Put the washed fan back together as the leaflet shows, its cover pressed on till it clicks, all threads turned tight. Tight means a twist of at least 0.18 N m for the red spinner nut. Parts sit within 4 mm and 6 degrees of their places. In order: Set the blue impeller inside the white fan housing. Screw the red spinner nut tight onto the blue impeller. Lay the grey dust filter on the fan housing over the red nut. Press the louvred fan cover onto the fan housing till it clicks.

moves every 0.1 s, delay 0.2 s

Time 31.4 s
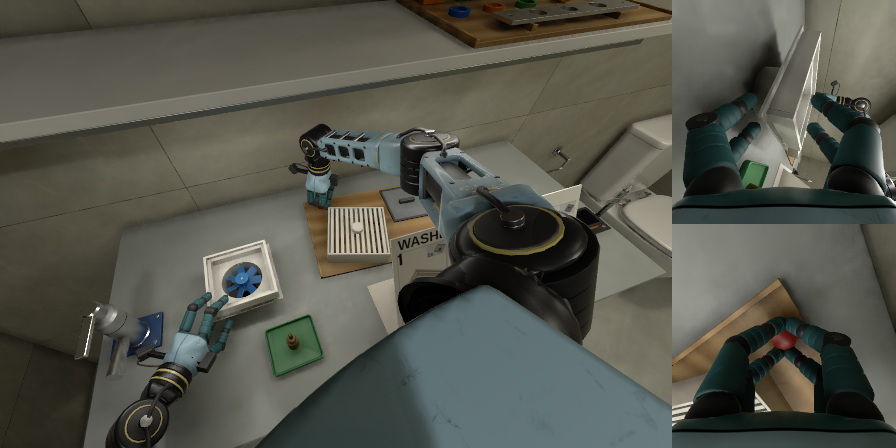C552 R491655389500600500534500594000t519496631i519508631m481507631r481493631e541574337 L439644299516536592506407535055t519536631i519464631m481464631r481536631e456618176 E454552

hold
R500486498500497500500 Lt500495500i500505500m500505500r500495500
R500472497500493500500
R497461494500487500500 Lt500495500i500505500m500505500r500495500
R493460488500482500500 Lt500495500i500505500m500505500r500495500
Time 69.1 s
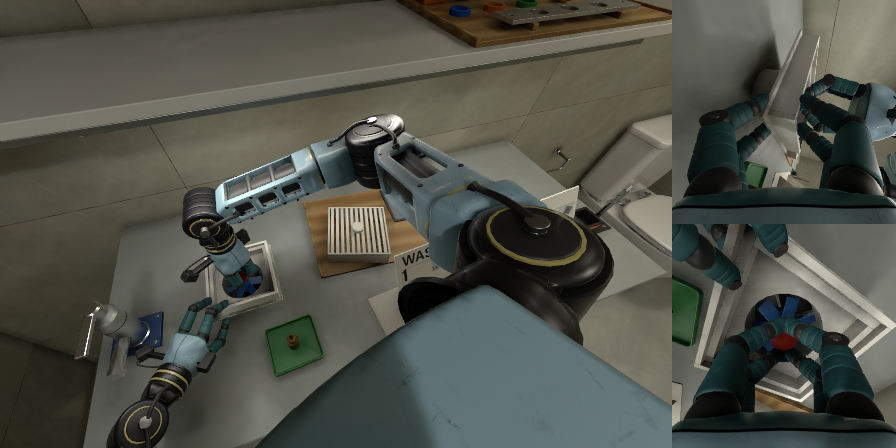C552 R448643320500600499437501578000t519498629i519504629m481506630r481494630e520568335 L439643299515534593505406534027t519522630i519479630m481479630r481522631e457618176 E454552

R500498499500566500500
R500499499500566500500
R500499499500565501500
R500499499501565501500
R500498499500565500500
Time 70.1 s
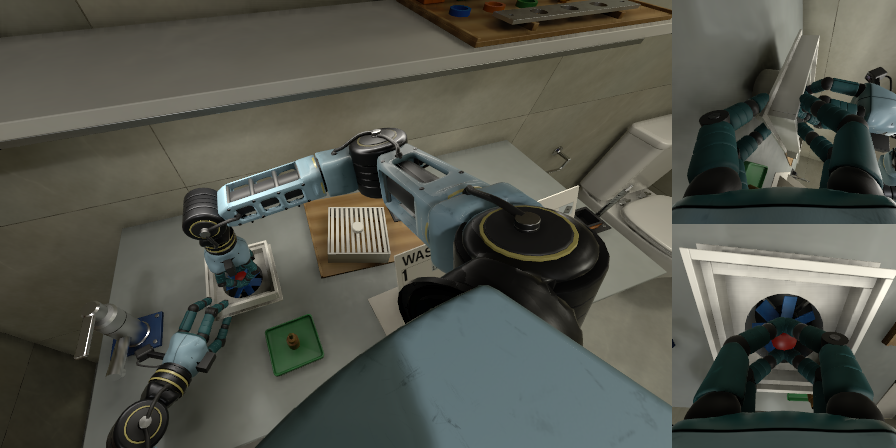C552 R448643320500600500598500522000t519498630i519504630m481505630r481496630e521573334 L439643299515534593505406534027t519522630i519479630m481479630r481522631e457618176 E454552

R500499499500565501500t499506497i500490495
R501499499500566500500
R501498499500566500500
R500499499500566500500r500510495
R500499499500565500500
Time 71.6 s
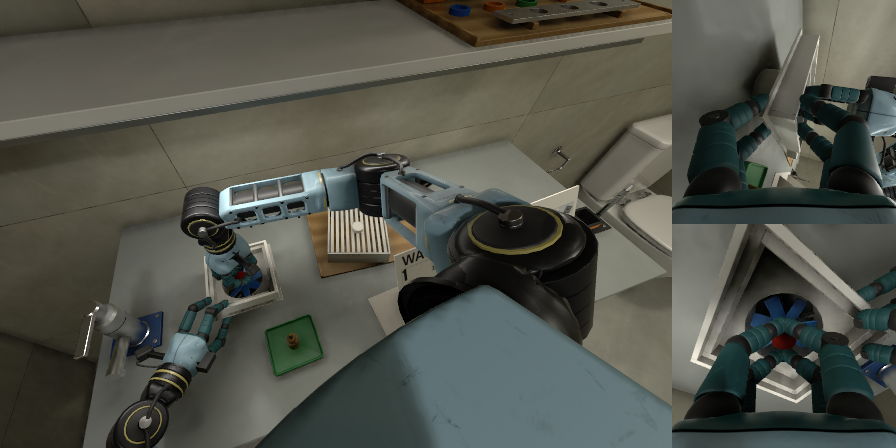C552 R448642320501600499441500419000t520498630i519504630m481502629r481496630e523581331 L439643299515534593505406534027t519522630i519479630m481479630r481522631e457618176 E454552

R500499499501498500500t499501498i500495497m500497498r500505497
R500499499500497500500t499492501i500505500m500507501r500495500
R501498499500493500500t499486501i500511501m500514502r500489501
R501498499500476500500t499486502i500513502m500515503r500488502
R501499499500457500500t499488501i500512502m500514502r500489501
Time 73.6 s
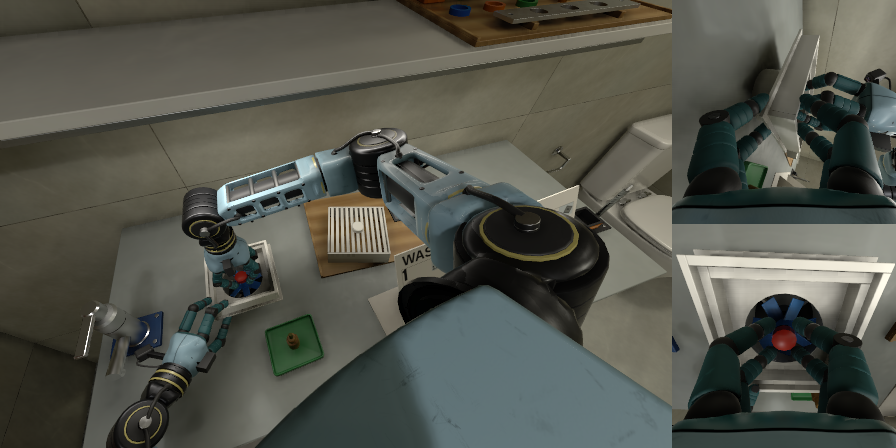C552 R448642320500600500584500554017t518484631i519517631m481516631r481484631e521571335 L439643299515534593505406534027t519522630i519479630m481479630r481522631e457618176 E454552

R501500499500438500500
R500499500500439500500
R500499499500439500500
R500499499500438500500
R501500499500441500500
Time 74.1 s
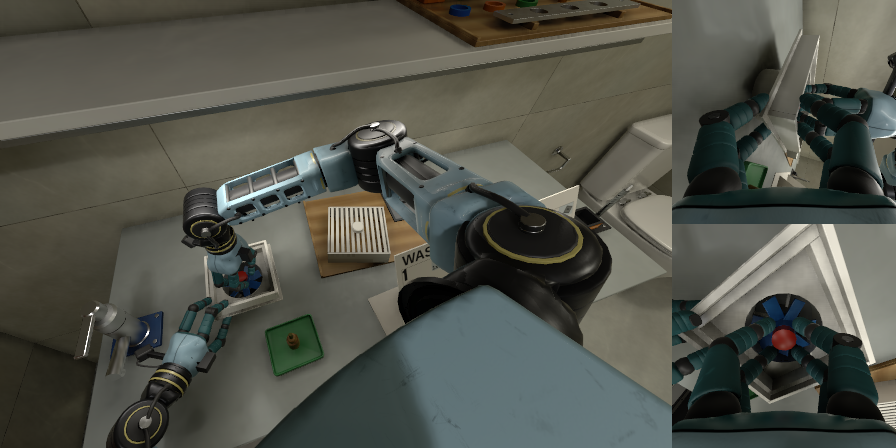C552 R447642320499600500505500600017t518484631i519517631m481516631r481484631e520569335 L439643299515534593505406534027t519522630i519479630m481479630r481522631e457618176 E454552

R501500500500459500500
hold
hold
hold
hold
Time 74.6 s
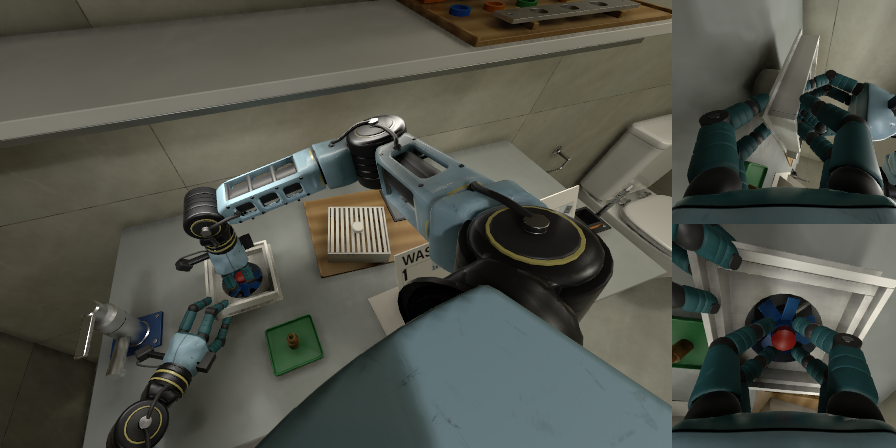C552 R447642320499600499451500587017t518484631i519517631m481516631r481484631e520568336 L439643299515534593505406534027t519522630i519479630m481479630r481522631e457618176 E454552

R501499499500501500500t500505500i500495500m500495500r500505500
R501499499500502500500 Li499545467m499545469r499455468
Rt500505500i500495500m500495500r500505500 Li499545467m499545469r499455468
Rt500505500i500495500m500495500r500505500 Li499545467m499545469r499455468
Rt500505500i500495500m500495500r500505500 Li499545467m499545469r499455468
Rt500501500i500495500m500495500r500505500 Li499545467m499545469r499455468
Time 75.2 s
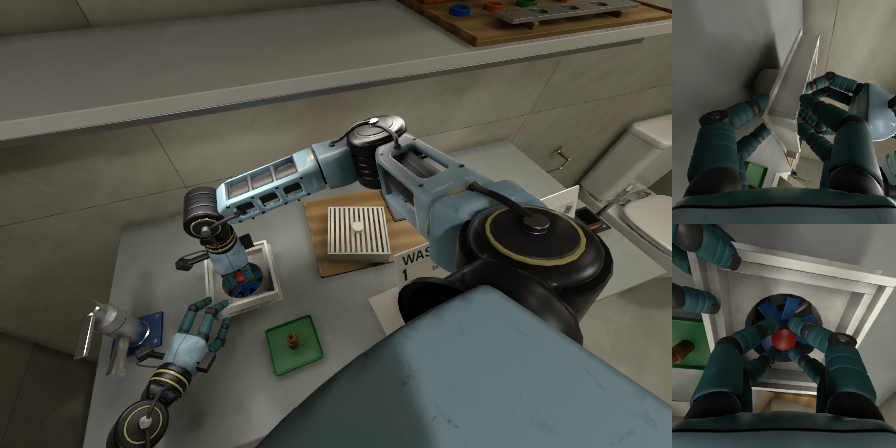C552 R448642320499600499453500588005t518490631i519511631m481511631r481489631e520568336 L439643299515534593505406534027t519522630i519479630m481479630r481522631e457618176 E454552

R501500500500502500500i500495500m500500499r500506500 Li499545467m499545469r499455468
R501500500500506500500t500504498i500496498m500496498r500504498 Li499545467m499545469r499455468
R501500499500520500500t500508497i500492496m500491496r500509496 Li499545467m499545469r499455468
R500499499500535500500t500511496i500488494m500486494r500513493 Li499545467m499545469r499455468
R500499499500545500500t500508497i500489495m500488495r500511494 Li499545467m499544469r499455468
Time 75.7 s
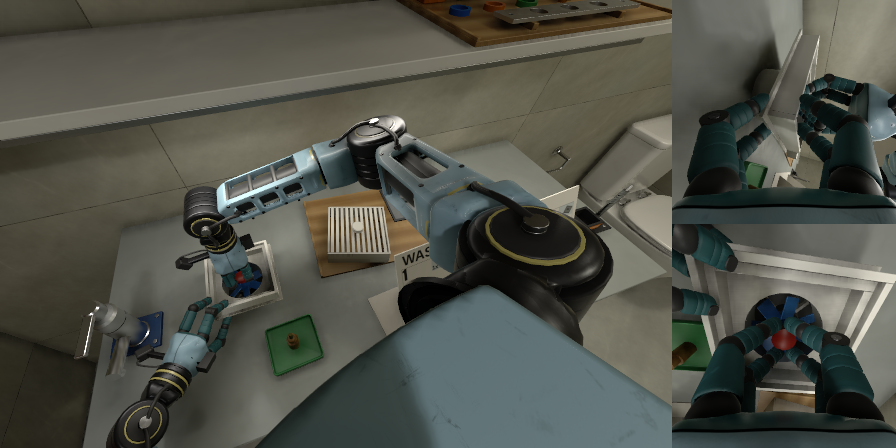C552 R448642320500600499461500592000t519493631i519507631m481508631r481493631e520568336 L439643299515534593505406534027t519522630i519479630m481479630r481522631e457618176 E454552

R500499500500549500500t500508496i500488494m500489495r500511494 Li499545467m499544470r499455468
R501499500501549500500e499501499
R500499499501547500500
R500499499500533500500
hold
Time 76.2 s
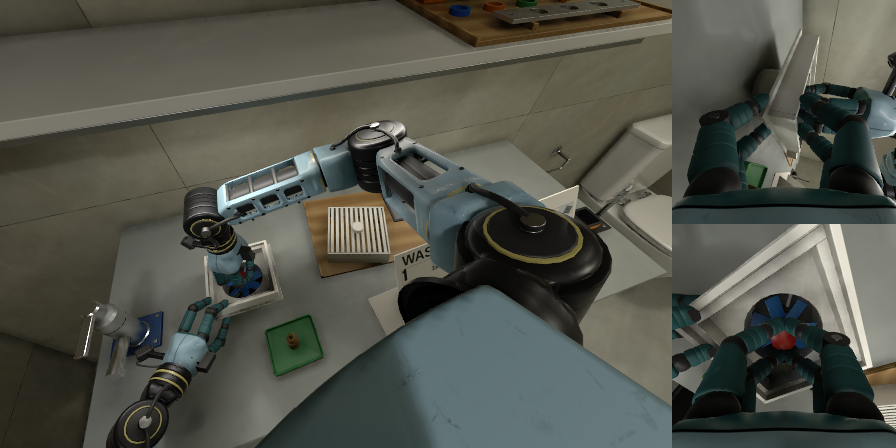C552 R448643320500600500532500595000t519494630i519506630m481504629r481497629e520570335 L439643299515534593505406534027t519522630i519479630m481479630r481522631e457618176 E454552

hold
hold
hold
R500501499501501500500t499515492i500478486m500480488r500519488
R500504499501502500500t499524484i500465473m500468475r500532475
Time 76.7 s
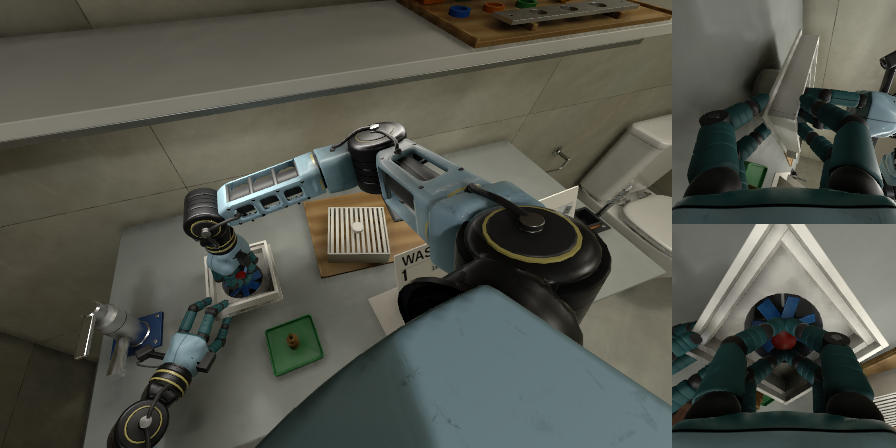C552 R448643320500600500545500589000t519494630i519506630m481504629r481497629e520570335 L439644299515534593505406534027t519522630i519479630m481479630r481522631e457618176 E454552

R500504499500503500500t499526480i500461464m500462465r500537465
R500504500500507500500
R500504500500525501500r500537466
R500503500500545501500i500460464m500461464
R500503500500559500500
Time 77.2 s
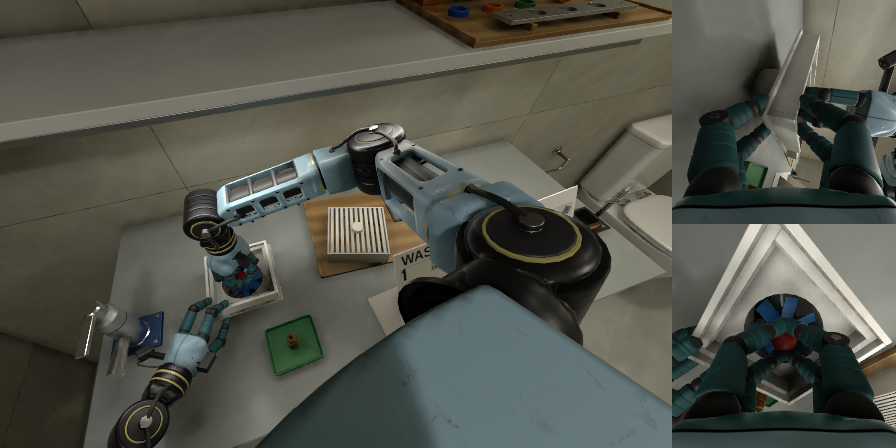C552 R447643320500600500556500583000t519498628i519505630m481505630r481498628e520571335 L439644299515534593505406534027t519522630i519479630m481479630r481521631e456618177 E454552

R500503500500564500500
R500503500500566500500
R500503500500566500500t499527481m500459463
R501503500500566500500
R501503500500567500500m500457462r500534469
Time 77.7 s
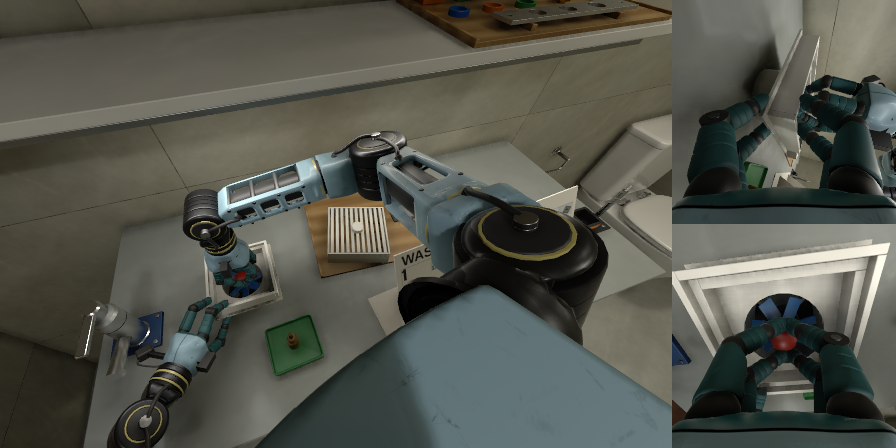C552 R447643320500600500600500503000t520497628i519505630m481508631r481500627e521574334 L439644300515534593505406534027t519522630i519479630m481479630r481521631e456618177 E454552

R500502500500567500500t499525482r500531472
R500502500500567500500m500457461r500530472
R500503501500567500500e499507497
R500503501500566500500i500460463
R501502501500566500500
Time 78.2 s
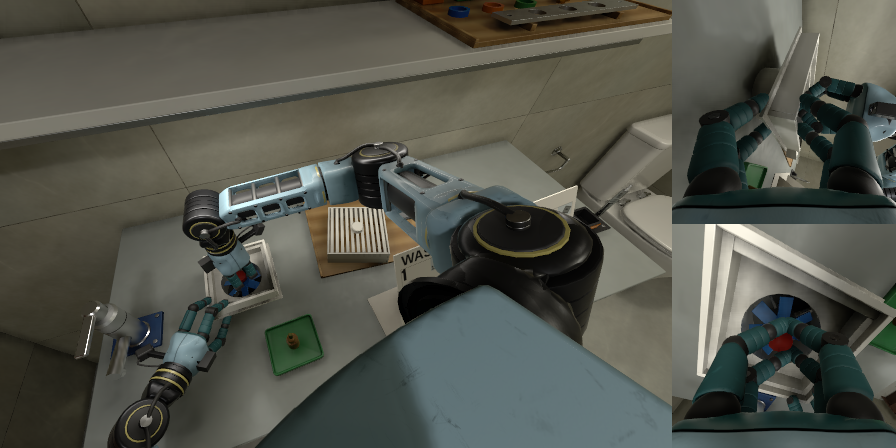C552 R447644320500600500545500411000t520499627i519506631m481509632r481504625e522578333 L439643300515534593505406533027t519522630i519479630m481479630r481522631e457618177 E454552

R502502502500566499500i500459462
R502501501500566500500m500455460
R502501501500562500500t499522485
R502502501500544500500
hold
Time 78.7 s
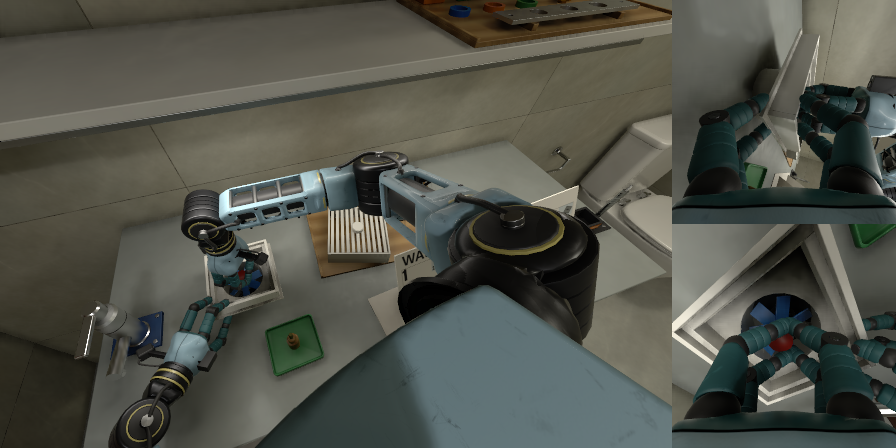C552 R447644320500600500458500409000t520501626i519506631m481510632r481504625e523581331 L439644300515534593505406534027t519522630i519479630m481479630r481522631e457618177 E454552

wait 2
Ri500458461
R502501500t499521485i500458462r500529474
R502499500t499513491i500467474m500464473r500520484
R502498500t499497500i500488491m500485491r500499499
R502497500t499484505i500506499m500504499r500482506
R502496500500498499500t499484505i500508499m500506499r500481506
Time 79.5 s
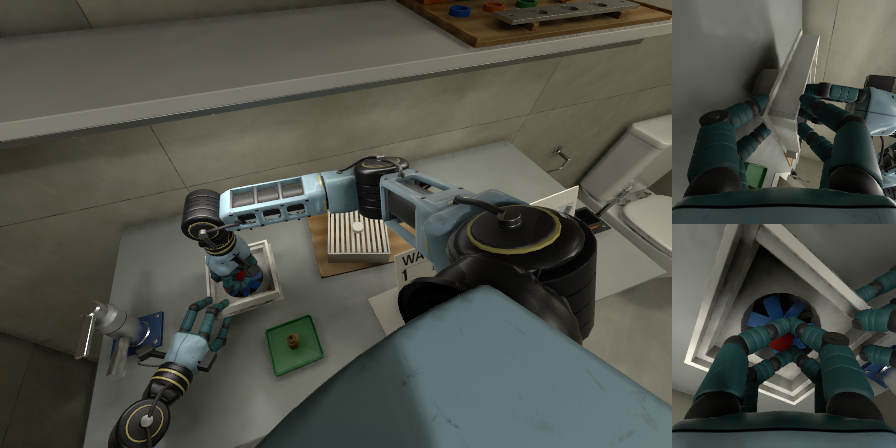C552 R447643320500600500442500419000t520500626i519508632m481511632r481503625e523582331 L439643300515534593505406534027t519522630i519479630m481479630r481522631e457618176 E454552

R502496501500497499500t499486505i500507500r500481507
R503499502500492499500t499487504m500503500r500480506
R502501501500474500500t498491502r500484504
R501500499501454500500t499498500r500496501
R500499499501440500500t500502500r500502500
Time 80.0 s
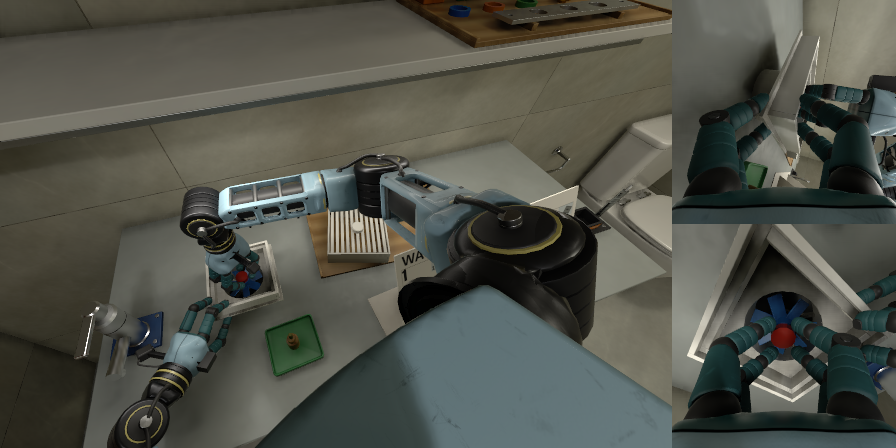C552 R448643320501600499458500409019t519481632i519516631m481516631r481480632e523581331 L439644299515534593505406534027t519522630i519479630m481479630r481521631e457618176 E454552

R500499498500435500500r500504499
R500499498500435500500t500502500r500503499
R501499499500435500500
R501499499501434500500
R501499499500434500500
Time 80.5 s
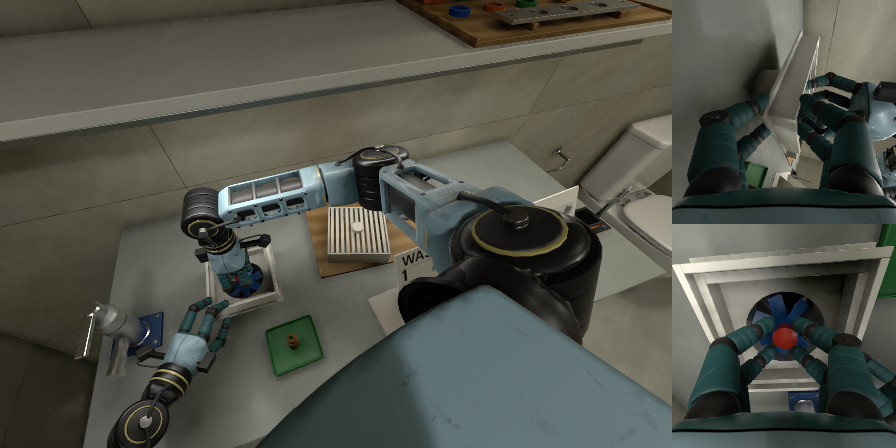C552 R447642320500600500554500416016t519484631i519516631m481516631r481483631e522577333 L439644299515534593505406534027t519522630i519479630m481479630r481521631e457618176 E454552

R501499499501434500500
R501500499500435500500
R500500499500435500500
R500499499501435499500
R500499499501434500500
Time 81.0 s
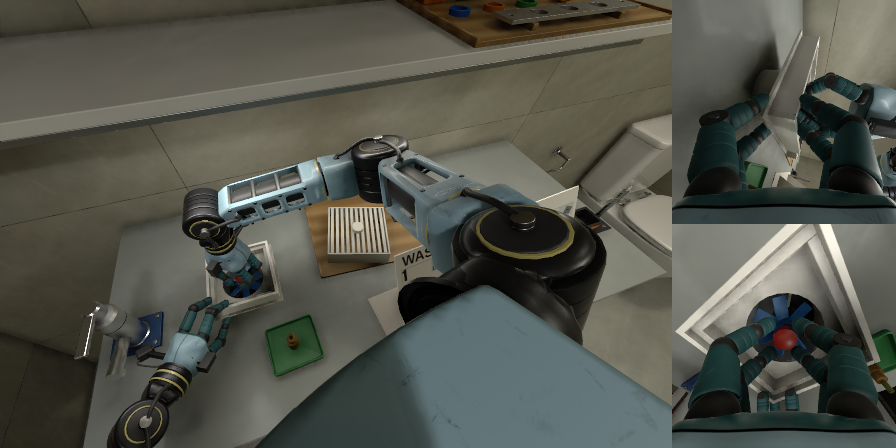C552 R448643320500600500600500491016t519484631i519516631m481516631r481483631e521574334 L439644299515534593505406534027t519522630i519479630m481479630r481521631e457618176 E454552

R501499499500434500500
R501500499500434500500
R501499499500435500500
R501499499500435500500
R501499500500438500500
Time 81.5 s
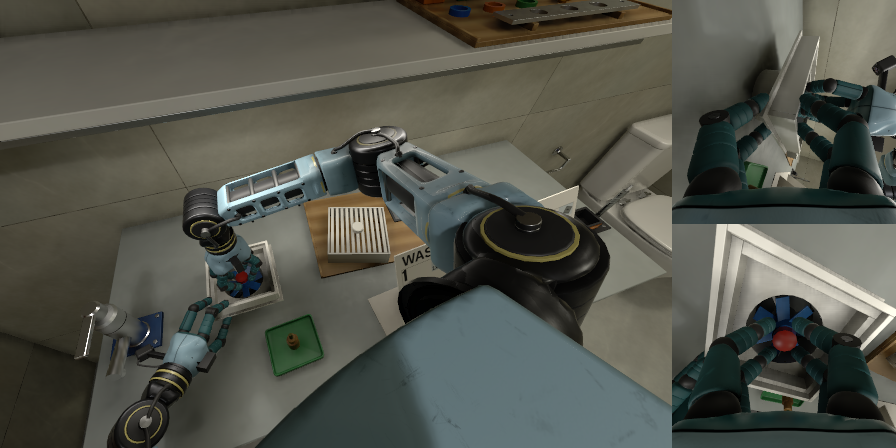C552 R447643320500600500559500581016t519484631i519516631m481516631r481483631e521571335 L439644299515534593505406534027t519522630i519479630m481479630r481521631e457618176 E454552

R500499500500457500500
R500500499500478500500
hold
hold
R501499499
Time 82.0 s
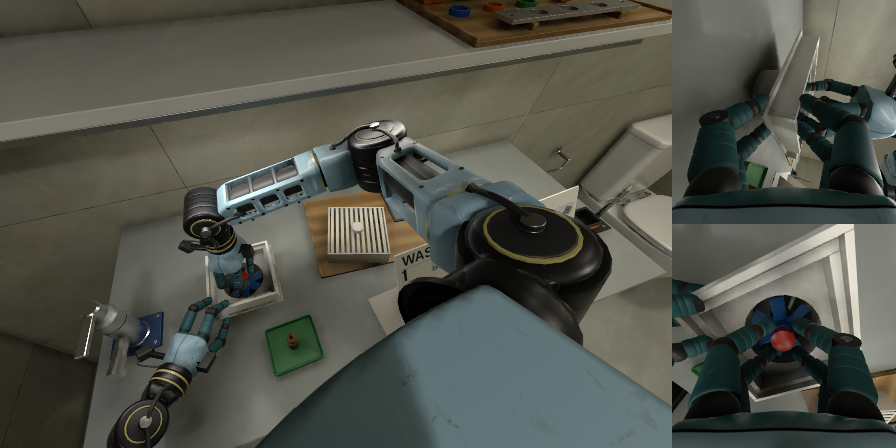C552 R447643320500600500504500600016t519484631i519516631m481516631r481483631e520569335 L439644299515534593505406534027t519522630i519479630m481479630r481521631e457618176 E454552

Rt500506500i500495500m500495500r500505500
R501499499500502500500
Rt500506500i500495500m500495500r500505500
R501500499500502500500t500506500i500495500m500495500r500505500
Rt500506500i500495500m500495500r500505500
R501499499i500495500m500494500r500501500
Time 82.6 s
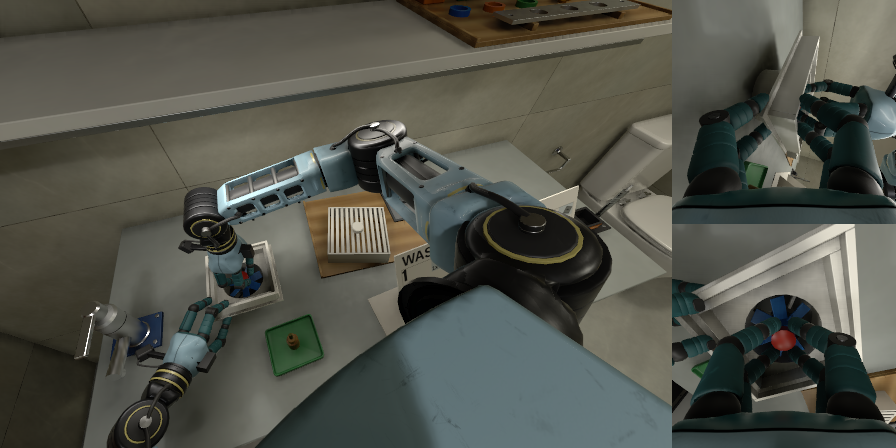C552 R448643320500600500506501600003t519491632i519511631m481511631r481488631e521569335 L439644299515534593505406534027t519522630i519479630m481479630r481521631e457618176 E454552

R501499499i500495500m500494500r500499500
R501499499501502500500t500505498i500496498m500494498r500506498
R501500499500506500500t500508496i500492496m500491495r500511496
R500500499500524500500
R500499499500539500500t500509496i500490496m500490495r500510496
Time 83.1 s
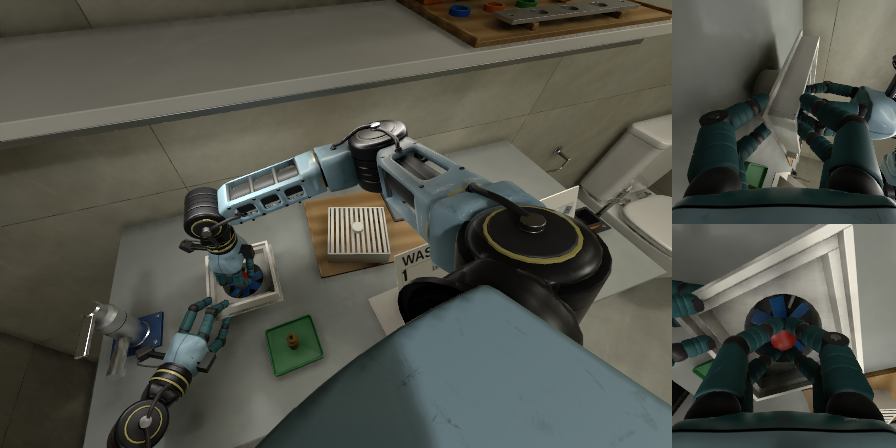C552 R448643320500600500512500599000t519494632i519507631m481507631r481492631e521569335 L439644299515534593505406534027t519522630i519479630m481479630r481521631e457618176 E454552

R500499499500535500500i500491496
Ri500491496
Rm500490495r500508496
Rt499508496i500491495m500489495r500508496
Ri500490495m500488494r500509496
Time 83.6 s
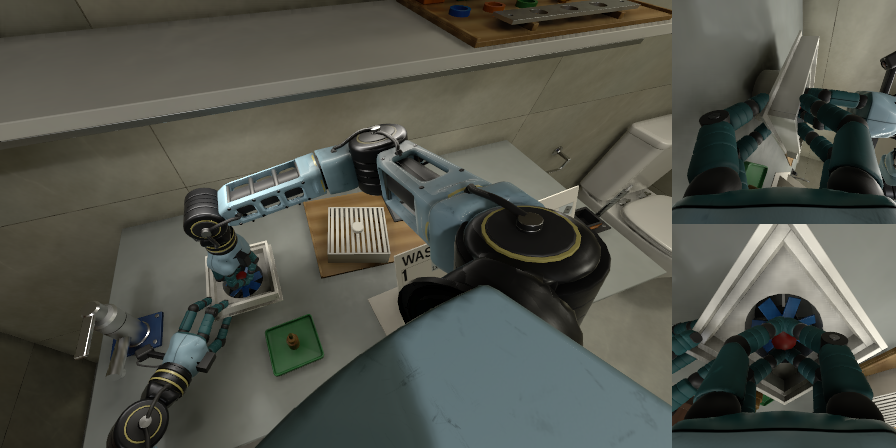C552 R448643320500600500545500589000t519496631i519504630m481506631r481497629e521571335 L439643299515534593505406534027t519522630i519479630m481479630r481521631e457618176 E454552

R501499499500501500500t499512494i500485492m500484492r500511494
R500502499t499521487i500472481m500470480r500523484
R500505499501503500500t499530477i500461464m500459463r500534468
R500505499501504500500m500458462r500534468
R501504500500508500500t499530477i500461463m500458461
R501504500500525500500e500501500
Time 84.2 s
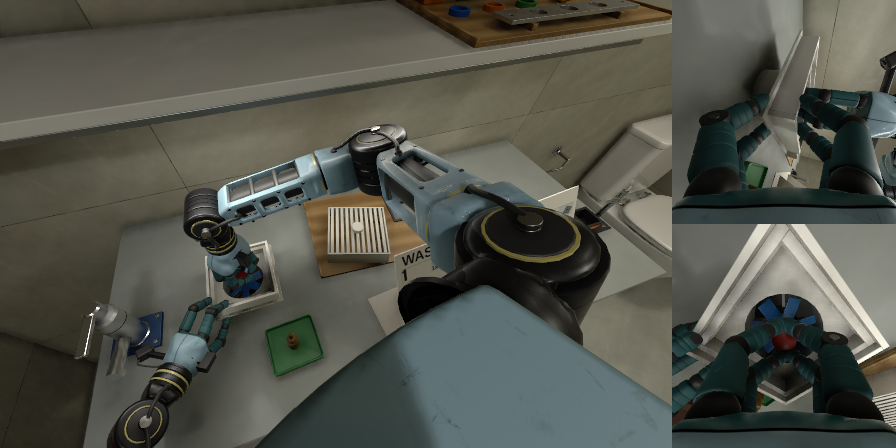C552 R448643320500600500547500588000t519496630i519504630m481506631r481501627e520571335 L439644299515534593505406534027t519522630i519479630m481479630r481521631e456618177 E454552

R501503500500545500500i500461464r500532470
R501503500500559500500r500532471
R500502499500565501500i500464467r500531472
R499503498500567501500
R498502498500567501500
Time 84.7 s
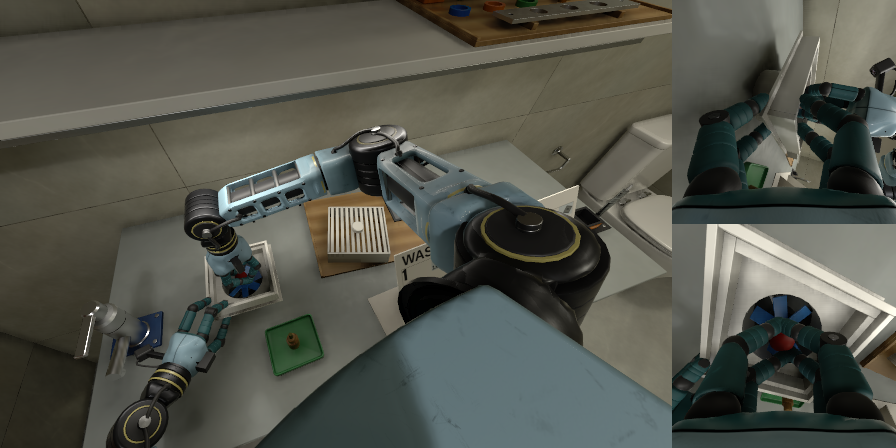C552 R448643321500600500586500550000t519495631i519501628m481508632r481503625e521572335 L438643299515534593505406534027t519522630i519479630m481479630r481521630e456618176 E454552

R498503499500567500500i500463466m500455459
R499502500500567500500
R499502500500567500500i500465468
R500502500500566500500
R500502501500566500500r500529473
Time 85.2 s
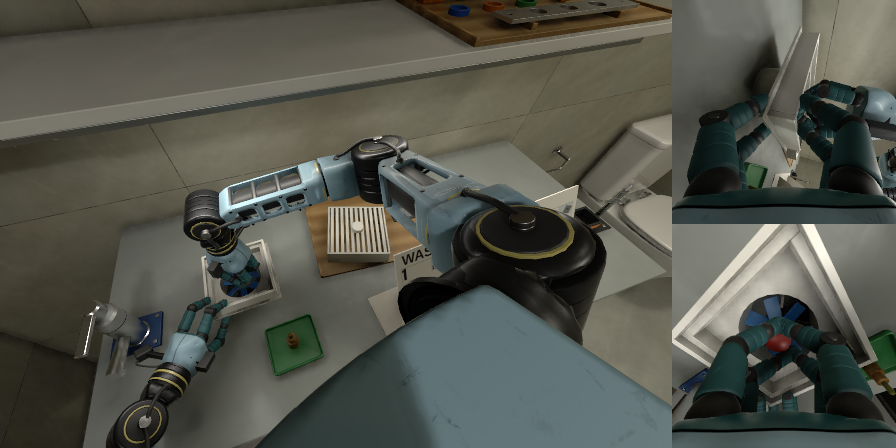C552 R448643320500600500588500453000t520495631i519499627m481510632r481504625e522576334 L438643300514534593505406534027t519522630i519479630m481479630r481522631e457618177 E454552

R500502502500567500500
R501502502500567500500
R502502503500567500500e501507497
R503503502500566500500
R503503501500563500500t499533475i500466469
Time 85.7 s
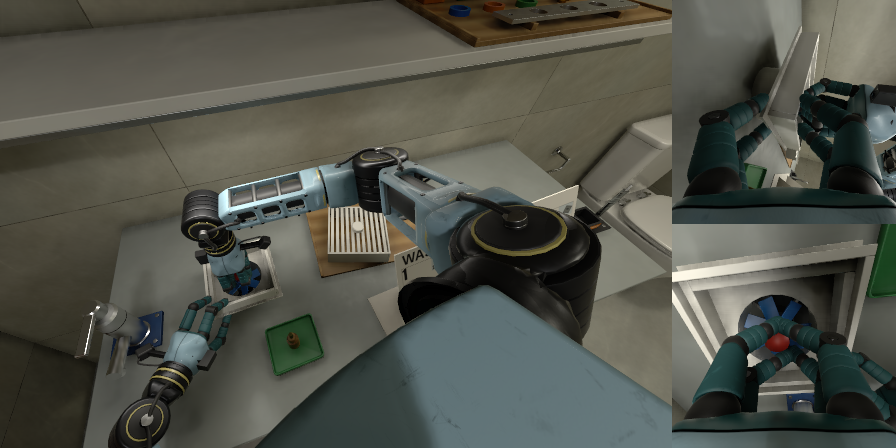C552 R447643320500600500496500400000t520493632i519499627m481510632r481504625e522580332 L439643300515534593505406533027t519522630i519479630m481479630r481522631e457619177 E454552

R503503502500544499500
R502502501500523499500t499534475
hold
hold
hold
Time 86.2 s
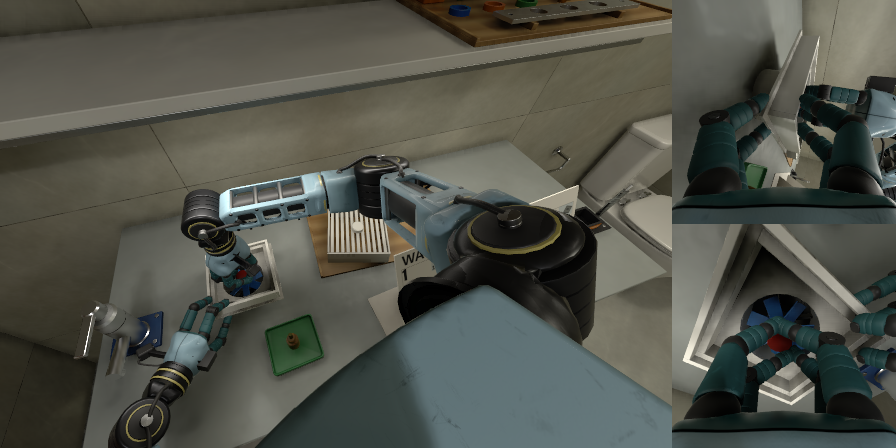C552 R447643320500600500441500419000t520494631i519498626m481511632r481504625e522582331 L439643300515534593505406534027t519522630i519479630m481479630r481521630e457619177 E454552

R502501501t498532477i500468471m500454460r500528474
R502499501t499524484i500477482m500462472r500519484
R502498501500499500500t499506495i500498498m500484491r500499500
R502497501500498500500t499493499i500516504m500503498r500482505
R502497501500497500500t499492499i500518505m500505499r500480506
R502499501500494500500i500517506r500479507
R501501499500476500500i500514504r500482505
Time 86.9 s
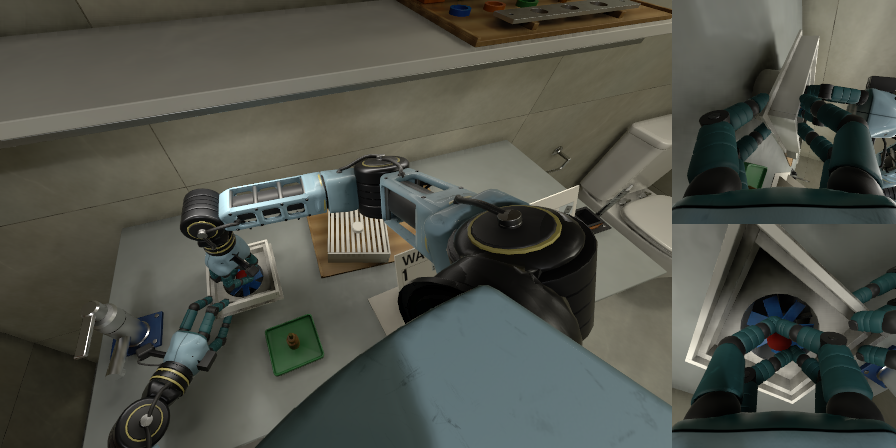C552 R447642320500600500442500418000t519488631i519502626m481513631r481500625e523581331 L439643300515534593505406534027t519522630i519479630m481479630r481521630e457618176 E454552

R501500499500457500500i500507502r500492502
R501499498500443499500i500502501r500499501
R501499499500439499500i500499500r500503500
R500499499500438500500
R500499499500438500500
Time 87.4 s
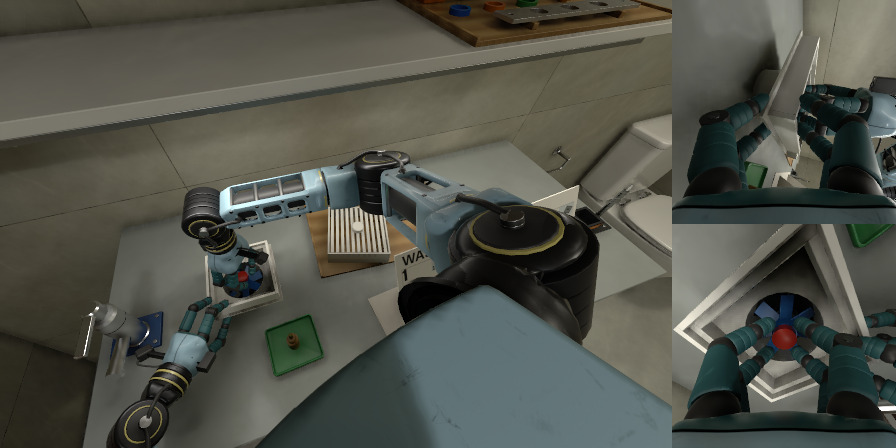C552 R448642320501600500492500400018t519484631i519518632m481516631r481481632e522579332 L439643299515534593505406534027t519522630i519479630m481479630r481521630e457618176 E454552

R501500498501438500500
R501499499501438500500
R501499499500437500500
R501499499500437500500
R501500499500438500500
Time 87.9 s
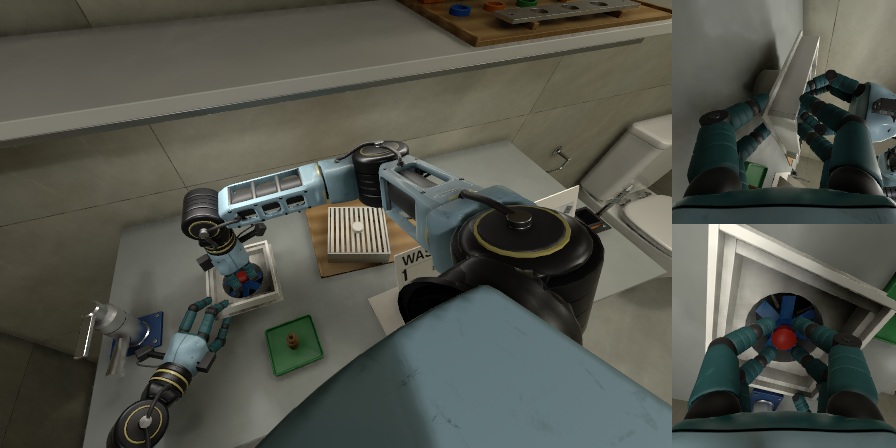C552 R448642320500600500583500445017t519484631i519517631m481516631r481484632e522575333 L439643299515534593505406534027t519522630i519479630m481479630r481521630e457618176 E454552

R501500499501438500500
R500499499500438500500
R500499499500438500500
R500499499500438500500
R501500499501438500500
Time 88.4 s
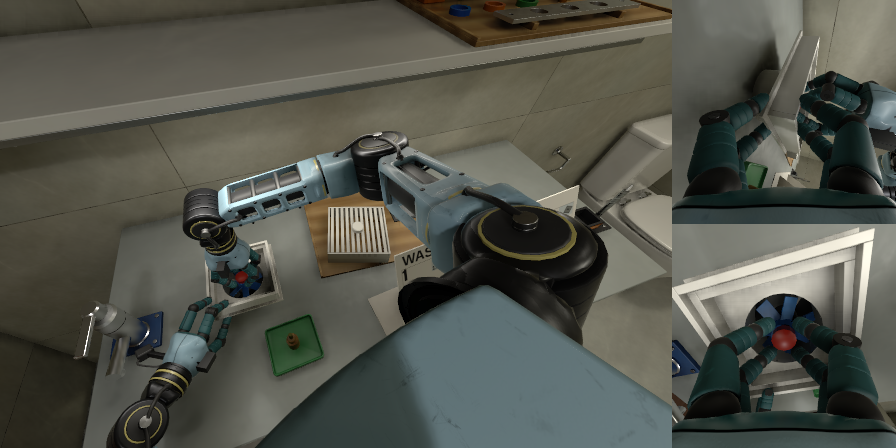C552 R448642320500600500596500528017t519484631i519517631m481516631r481484632e521572334 L439643299515534593505406534027t519522630i519479630m481479630r481521630e457618176 E454552

R501499499500438500500
R501499499500441500500
R501499500500459500500
hold
R500500499500494500500
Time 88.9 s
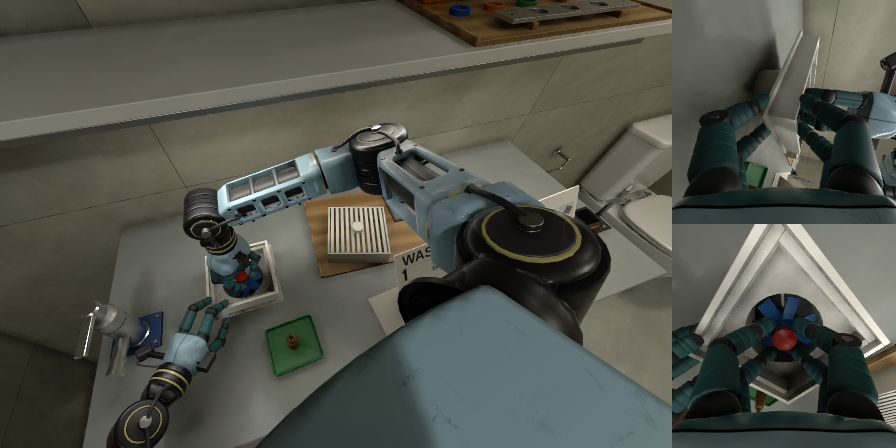C552 R448642320500600500534500594017t519484631i519517631m481516631r481484632e521570335 L439643299515534593505406534027t519522630i519479630m481479630r481521630e457618176 E454552

hold
hold
R501499499500501500500t500504501i500494500m500494500r500506500
R501499499500502500500
Rt500505500i500494500m500494500r500506500
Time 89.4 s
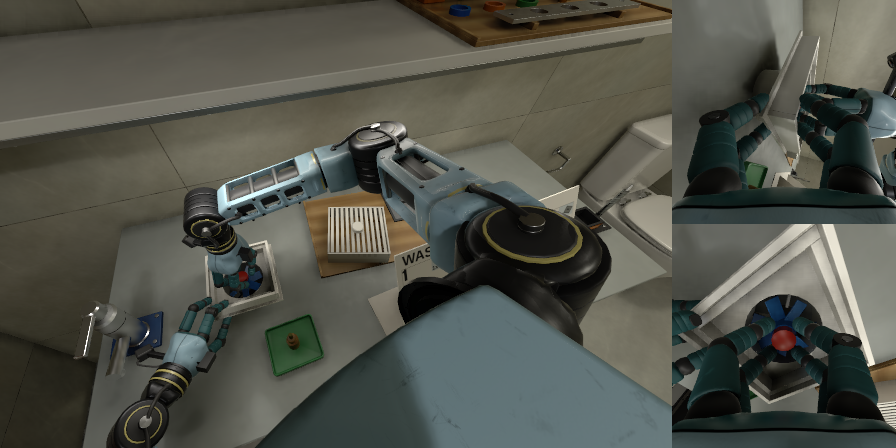C552 R448642320500600500524500597017t519484631i519517631m481516631r481484632e521570335 L439643299515534593505406534027t519522630i519479630m481479630r481521630e457618176 E454552

Rt500506500i500494500m500494500r500506500
Rt500506500i500494500m500494500r500506500
R500499499500501500500t500506500i500494500m500499500r500506500
R500499499500502500500t500502499i500497499m500496498r500504498
R500500499500505500500t500504497i500493496m500491495r500509495
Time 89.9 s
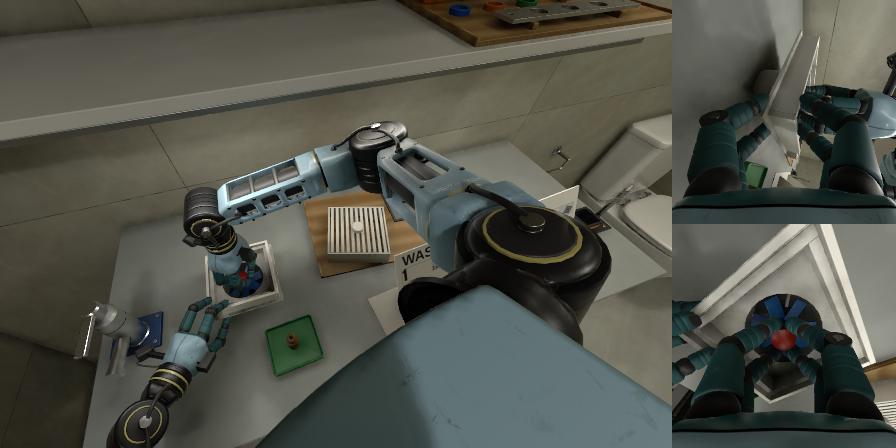C552 R448642320500600500526500597000t519492632i519508632m481509632r481492632e521570335 L439643299515534593505406534027t519522630i519479630m481479630r481521630e457618176 E454552

R500500499500512500500t500505497i500491495m500488495r500510495
R500499499500519500500t499506497i500490495m500488495r500511495
R500499499501517500500i500491496
hold
hold
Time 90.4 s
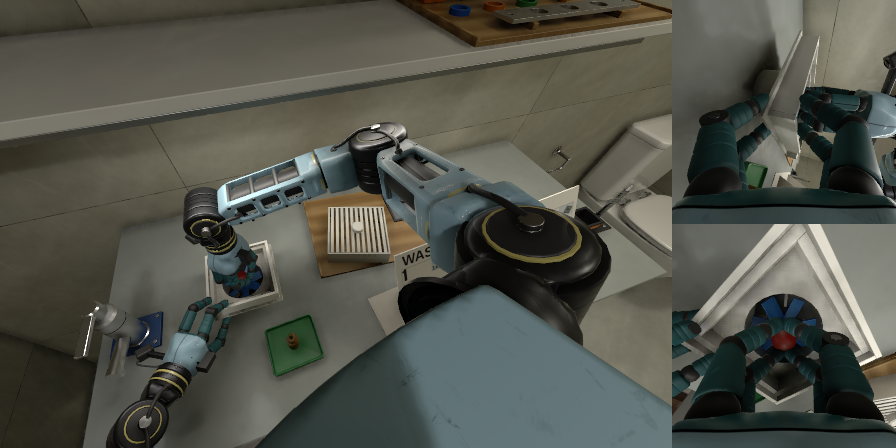C552 R448642320500600499541501591000t519493630i519506630m481506631r481494631e521570335 L439643299515534593505406534027t519522630i519479630m481479630r481521630e457618176 E454552

Rt500505498i500492496m500490496r500509496
Rt500506498i500491496m500489495r500510495
Rt500510495i500485492m500484491r500516491
R500502499500501501500t500518489i500472481m500471480r500529480
R500504499500502501500t499526481i500461465m500460464r500540464
R501504499500504500500t499527480i500461463m500460463r500540462
R500504499500508500500
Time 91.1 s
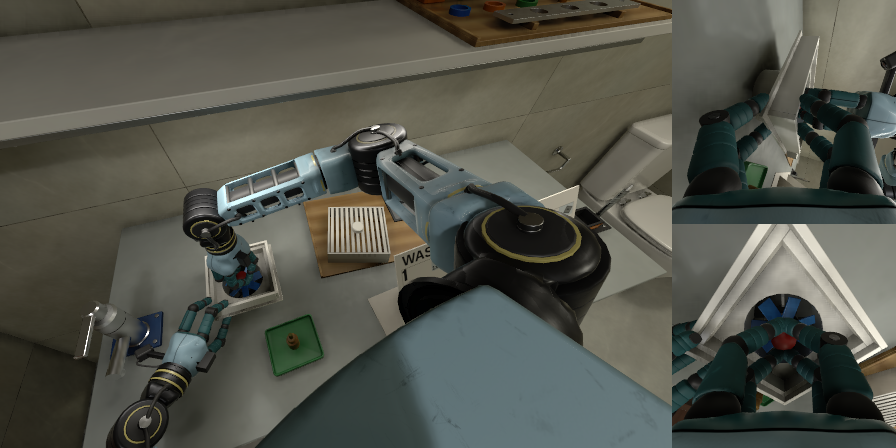C552 R448643320499600500546500589000t520497629i519504630m481503630r481496630e521571335 L439643299515534593505406534027t519522630i519479630m481479630r481521630e456618176 E454552

R500504500500526500500
R500504500499546500500e499502499
R500503500499561500500m500459462r500539463e499505498
R500503501500567500500
R499503501500570501500i500462465r500538464 Li499545467m499545470r499457470
